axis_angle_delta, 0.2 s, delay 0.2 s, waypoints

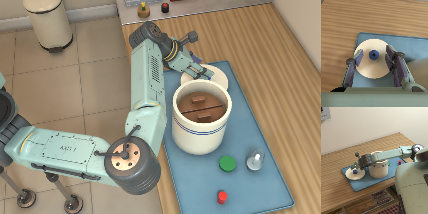R 665 396 98, 61 35 -70, 50 -87 0, 60. Camera 691 -310 853, -13 57 -81, 98 21 -1

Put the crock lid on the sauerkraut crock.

position: 0.4 0.3 -2.4; rotation: -0.60 0.80 0.07 0.9
